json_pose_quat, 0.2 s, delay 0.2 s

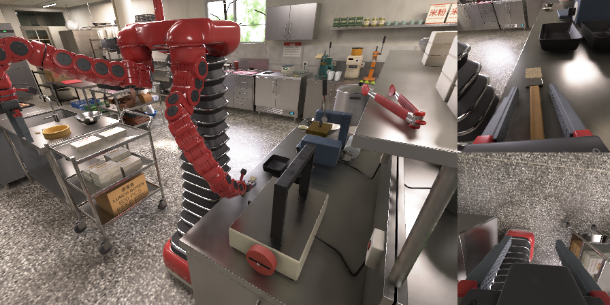R 655 -168 438, 0 0 -100, 0 -100 0, 80. L -35 385 14, -89 -15 -43, -16 99 0, 54. Camera 856 873 747, -73 -50 -47, -56 83 -3
{"right": {"position": [0.655, -0.168, 0.438], "rotation": [0.001, 1.000, 0.000, -0.001], "gripper": 0.080}, "left": {"position": [-0.035, 0.385, 0.014], "rotation": [0.531, 0.071, -0.843, 0.043], "gripper": 0.054}}

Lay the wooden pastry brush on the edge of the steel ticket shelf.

{"right": {"position": [0.655, -0.168, 0.437], "rotation": [0.000, 1.000, 0.000, 0.000]}, "left": {"position": [-0.036, 0.385, 0.010], "rotation": [0.528, 0.072, -0.845, 0.042], "gripper": 0.014}}
